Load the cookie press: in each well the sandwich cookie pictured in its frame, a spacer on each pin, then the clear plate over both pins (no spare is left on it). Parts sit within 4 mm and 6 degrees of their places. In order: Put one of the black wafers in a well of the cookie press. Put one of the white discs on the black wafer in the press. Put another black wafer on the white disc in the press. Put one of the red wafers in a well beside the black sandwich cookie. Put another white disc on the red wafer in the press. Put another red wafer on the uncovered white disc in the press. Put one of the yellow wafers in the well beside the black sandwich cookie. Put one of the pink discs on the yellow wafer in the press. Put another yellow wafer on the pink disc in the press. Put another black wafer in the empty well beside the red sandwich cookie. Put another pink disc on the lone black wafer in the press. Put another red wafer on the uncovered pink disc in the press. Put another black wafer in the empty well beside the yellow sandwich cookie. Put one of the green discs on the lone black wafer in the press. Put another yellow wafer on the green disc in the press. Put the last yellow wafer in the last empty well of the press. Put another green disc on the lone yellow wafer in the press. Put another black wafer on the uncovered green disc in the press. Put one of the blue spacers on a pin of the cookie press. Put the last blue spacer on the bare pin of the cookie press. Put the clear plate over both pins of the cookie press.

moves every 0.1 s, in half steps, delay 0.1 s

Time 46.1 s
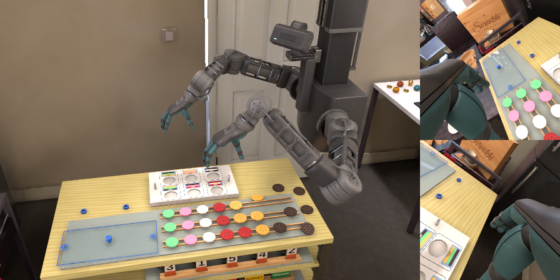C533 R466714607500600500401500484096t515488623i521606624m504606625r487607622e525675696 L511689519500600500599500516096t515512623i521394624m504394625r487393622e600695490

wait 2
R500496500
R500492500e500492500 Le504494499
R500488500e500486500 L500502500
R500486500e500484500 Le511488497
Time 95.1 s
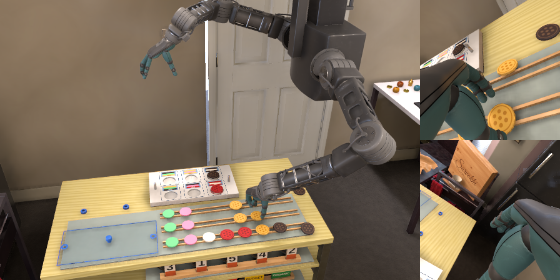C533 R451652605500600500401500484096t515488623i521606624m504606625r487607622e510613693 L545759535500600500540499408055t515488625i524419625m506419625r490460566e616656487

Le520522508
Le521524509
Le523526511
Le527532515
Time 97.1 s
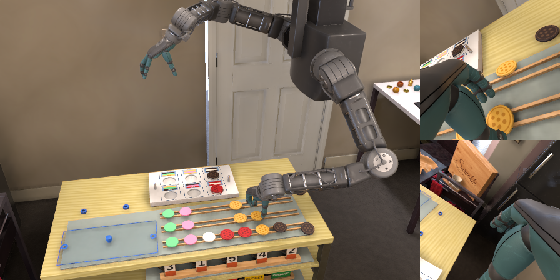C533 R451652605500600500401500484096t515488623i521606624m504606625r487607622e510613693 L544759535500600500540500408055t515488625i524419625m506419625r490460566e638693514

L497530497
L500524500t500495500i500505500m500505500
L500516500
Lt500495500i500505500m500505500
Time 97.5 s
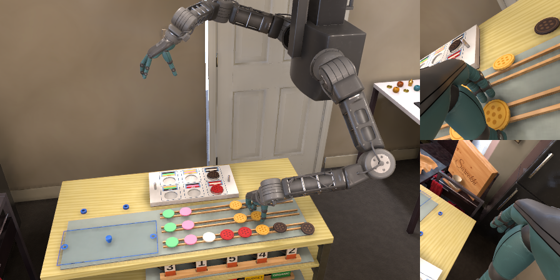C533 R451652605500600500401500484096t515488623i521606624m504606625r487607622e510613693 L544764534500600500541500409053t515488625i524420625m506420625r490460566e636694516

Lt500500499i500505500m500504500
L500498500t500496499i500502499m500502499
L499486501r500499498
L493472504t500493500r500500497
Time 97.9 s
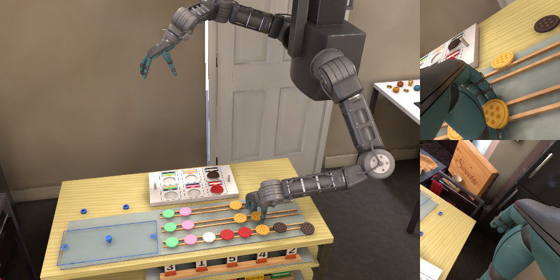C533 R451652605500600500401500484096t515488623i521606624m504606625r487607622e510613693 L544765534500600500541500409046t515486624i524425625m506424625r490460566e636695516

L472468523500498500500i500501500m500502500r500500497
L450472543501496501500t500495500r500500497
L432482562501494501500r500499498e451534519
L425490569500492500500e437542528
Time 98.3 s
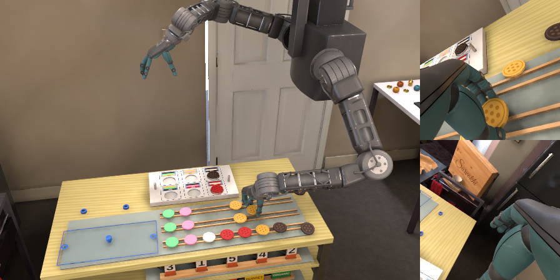C533 R451652605500600500401500484096t515488623i521606624m504606625r487607622e510613693 L537759540500600500542500409045t515484624i524423625m506423625r490459562e630698517

L421496574500492500500
L419498572500490500500
L419500572500490500500
L421500574500490500500
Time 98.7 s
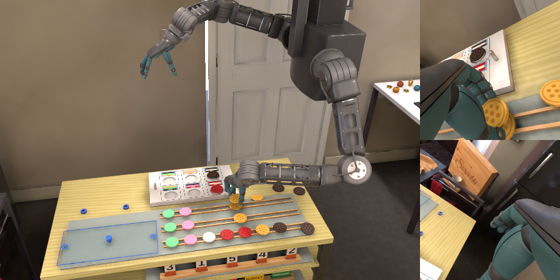C533 R451652605500600500401500484096t515488623i521606624m504606625r487607622e510613693 L522758553500600500548500412045t515484624i524423625m506423625r490459561e619704522

L421500574501490501500
L422500572501490501500
L422500572499490501500
L421498571499490501500e428514558
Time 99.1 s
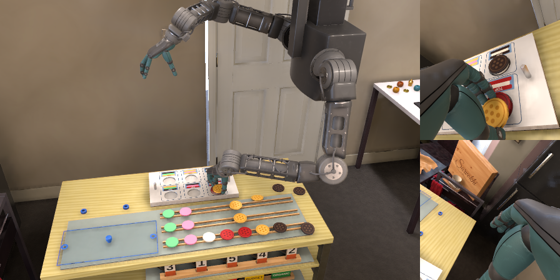C533 R451652605500600500401500484096t515488623i521606624m504606625r487607622e510613693 L504758570501600500555500416045t515484624i524423625m506423625r490459561e599710533

L421498571500490500500
L422500572501492501500
L428506566500492503500
L439510558499492501500e440490537
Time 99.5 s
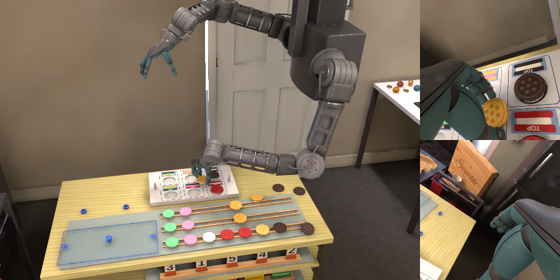C533 R451652605500600500401500484096t515488623i521606624m504606625r487607622e510613693 L489758584501600500560500420045t515484624i524423625m506423625r490459561e587711543

L458518538e456486511
L478522517500496500500e473488493
L493516504e490494490
L499506501
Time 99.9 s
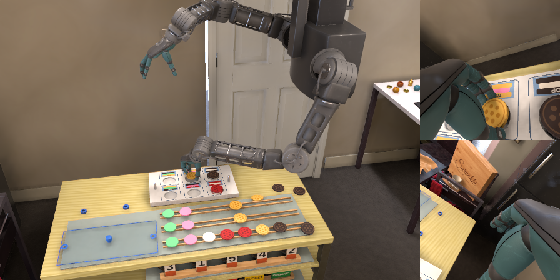C533 R451652605500600500401500484096t515488623i521606624m504606625r487607622e510613693 L479762592501600500563499422045t515484624i524423625m506423625r490459561e577709547

hold
hold
L497500497
L496498496
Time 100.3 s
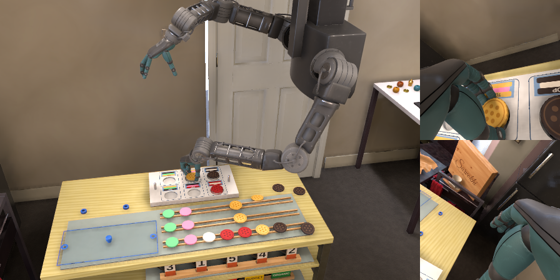C533 R451652605500600500401500484096t515488623i521606624m504606625r487607622e510613693 L479763592500600500563500423045t515484624i524423625m506423625r490459561e577709546

hold
L499500499t500497500
Lt500499500i500501500m500501500
Lt500501500i500499500m500499500
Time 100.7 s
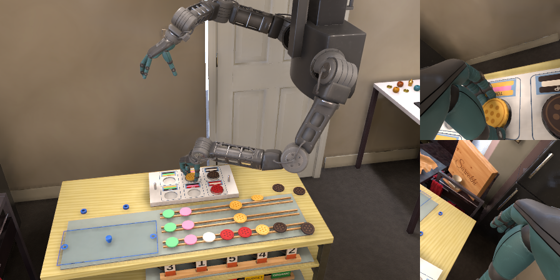C533 R451652605500600500401500484096t515488623i521606624m504606625r487607622e510613693 L478762592501600500563500423046t515484625i524424625m506423625r490459561e577708546

L500500500t500503500i500496500m500496500
Lt500504500i500495500m500496500
L500490494t500503500i500497500m500497500
L498480484m500498500r500500502
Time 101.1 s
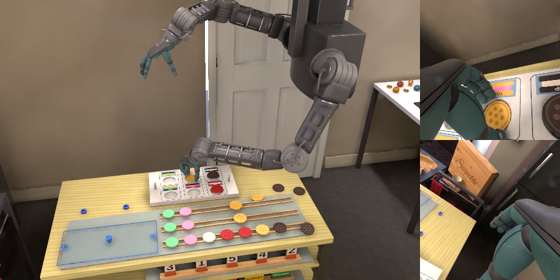C533 R451652605500600500401500484096t515488623i521606624m504606625r487607622e510613693 L478762592500600500563500423053t515487625i524419625m506420626r490459561e577708546

L496478460500502500500r500501503
L496484438500504500500r500501504
L496490415500504500500
L494496405500504500500r500500502
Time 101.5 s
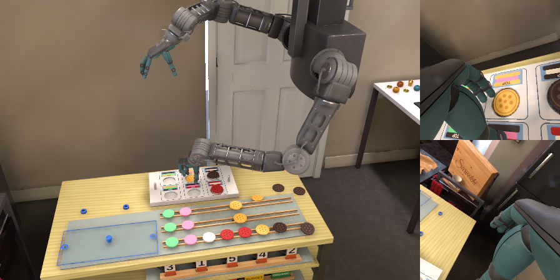C533 R451652605500600500401500484096t515488623i521606624m504606625r487607622e510613693 L478758580500600500562500421055t515488625i524419625m506418626r490460565e577706539

L492498401500504500500
L492500401500504500500
L494498400500504500500
L494500403500504500500
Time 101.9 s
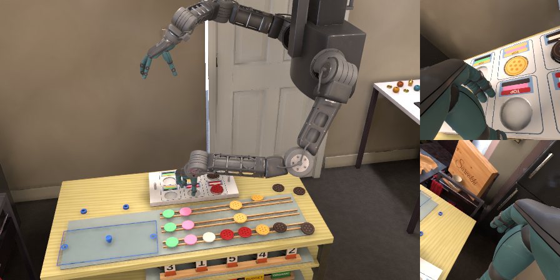C533 R451652605500600500401500484096t515488623i521606624m504606625r487607622e510613693 L476758559500600500559500419055t515488625i524419625m506418626r490460566e576703531

L494502411500504500500
L496504424500504500500
L498508445500504500500
L499510466
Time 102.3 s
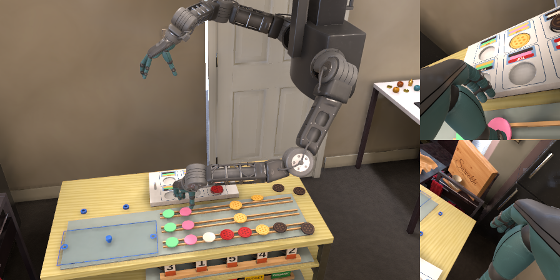C533 R451652605500600500401500484096t515488623i521606624m504606625r487607622e510613693 L475759543500600500557501418055t515488625i524419625m506418626r490460566e574699527

L500508486
hold
hold
hold
L497514500
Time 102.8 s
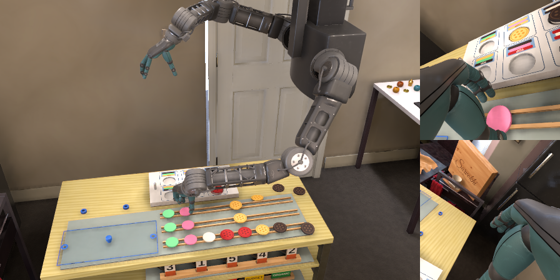C533 R451652605500600500401500484096t515488623i521606624m504606625r487607622e510613693 L475760541500600500556501417055t515488625i524419625m506418626r490460566e573698527

L496528496
L497530497
L499522499t500494500i500505501m500506500
L500514500t500489500m500510500
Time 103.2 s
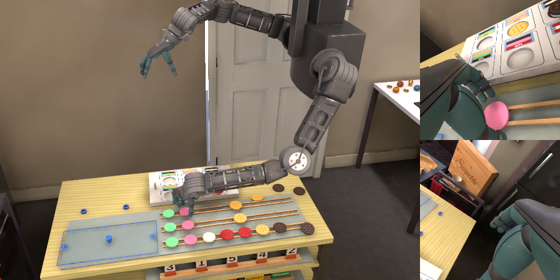C533 R451652605500600500401500484096t515488623i521606624m504606625r487607622e510613693 L474765540500600500556501417054t515488625i524419625m506419626r490460566e572698528

Lt500494500i500505500m500505500
L500502500t500496500i500506500m500505500
L500500500t500498499i499503499m500502499
L500486503t500497499m500503499r500500498
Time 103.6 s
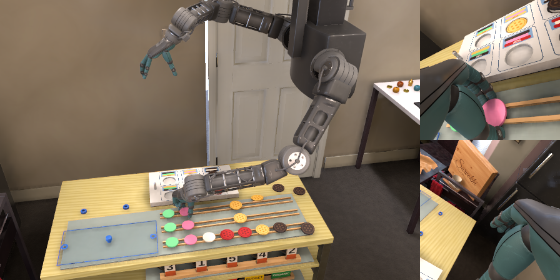C533 R451652605500600500401500484096t515488623i521606624m504606625r487607622e510613693 L474766540500600500557501418042t515482625i524426626m506425626r490460566e571699529

L500472508t500496499r500500497
L502466532t500494499i500502500m500503499
L504468559500498500500r500500497
L507480585500496500500
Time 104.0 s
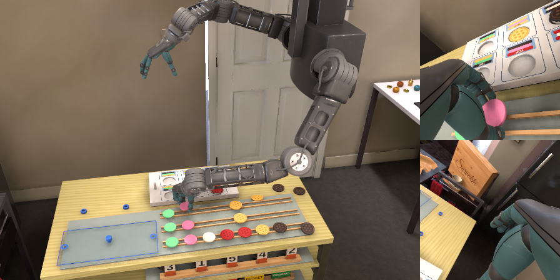C533 R451652605500600500401500484096t515488623i521606624m504606625r487607622e510613693 L475760547499600500557500418041t515482624i524426625m506426625r490460563e574700528

L508490599500496500500
L508496605500496500500
L506498606500494500500
L508500605
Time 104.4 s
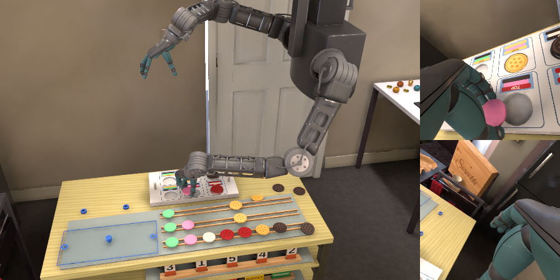C533 R451652605500600500401500484096t515488623i521606624m504606625r487607622e510613693 L476758565500600500559500419041t515481624i524426625m506426625r490460561e576703533

L508502605500496500500
L508506596500496500500
L509510583501496501500
L507518556
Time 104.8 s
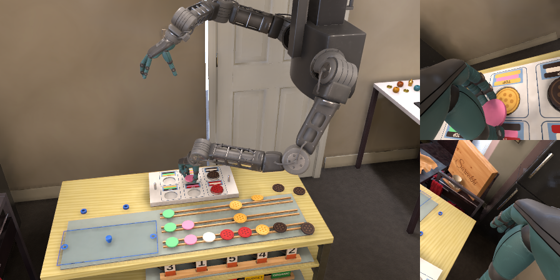C533 R451652605500600500401500484096t515488623i521606624m504606625r487607622e510613693 L478759588500600500562500422041t515481624i524426625m506426625r490460561e577707543

L502522530500498500500
L499514510
hold
hold
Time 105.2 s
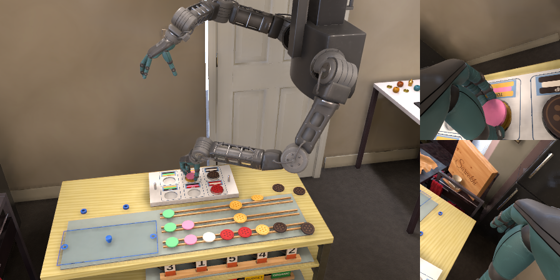C533 R451652605500600500401500484096t515488623i521606624m504606625r487607622e510613693 L478762592500600500563500422041t515481624i524426625m506426625r490460561e576708545

L501502499t500497500m500502500r500499499
L500504500t500499500i500501500m500501500r500499500
Lt500501500i500499500m500499500r500501500
L501498499t500503500i500496500m500497500r500501501
L507488493t500503500i500495500m500496500
